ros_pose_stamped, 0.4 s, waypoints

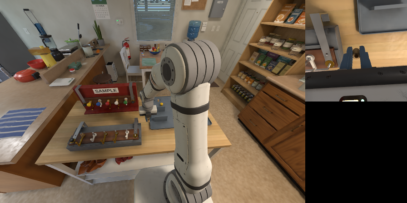R 451 117 145, 0 -1 -100, -2 -100 1, 15. Base. Camera 6 140 731, 73 -9 -68, -12 -99 0
pose: {position: {x: 0.4508, y: 0.1171, z: 0.1447}, orientation: {x: 1.000, y: -0.009, z: 0.002, w: 0.004}}
gripper: {position: 0.0149}
base: {forward: 0.0000, left: 0.0000, turn_left: 0.000}

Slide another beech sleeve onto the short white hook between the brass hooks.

pose: {position: {x: 0.4369, y: 0.2802, z: 0.1437}, orientation: {x: 1.000, y: -0.009, z: 0.001, w: 0.000}}
gripper: {position: 0.0095}
